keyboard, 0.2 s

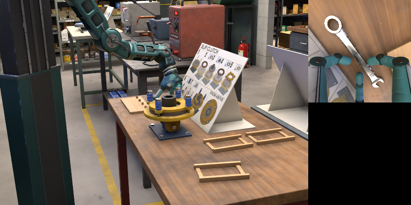R 43 528 1610, -15 99 -5, -77 -8 64, 42, tips 0 -31 136, 25 14 137, -25 14 136. Base. Camera 529, -1 29 96, 100 4 0

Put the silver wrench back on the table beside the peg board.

> r13 z21 thumb 0 -9 13 index 7 3 12 middle -8 4 12
